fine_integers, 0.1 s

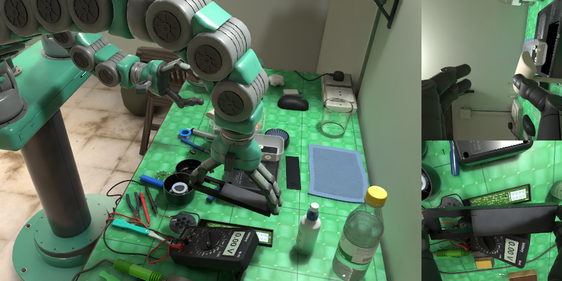R 753 -423 112, -1 0 -100, 98 -18 -1, 126, tips 0 -86 137, 12 88 137, -12 88 138. L 625 -170 201, 98 -22 -1, -1 0 -100, 57, tips 0 38 145, 12 -37 146, -12 -37 147. Camera 811 -951 657, -15 78 -61, 98 19 0
75295,-42321,11171,-24093,-20060,137,12610,0,-8644,13740,1152,8809,13738,-1152,8794,13758,62474,-16951,20132,-11032,13758,-13629,5739,0,3778,14543,1152,-3656,14645,-1152,-3687,14662

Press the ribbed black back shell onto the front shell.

76182,-43608,10451,-22217,-22198,-39,12610,0,-6663,14563,1152,6932,14554,-1151,6819,14594,62522,-16523,20300,-11077,13694,-13560,5763,0,3803,14545,1151,-3739,14642,-1152,-3737,14675
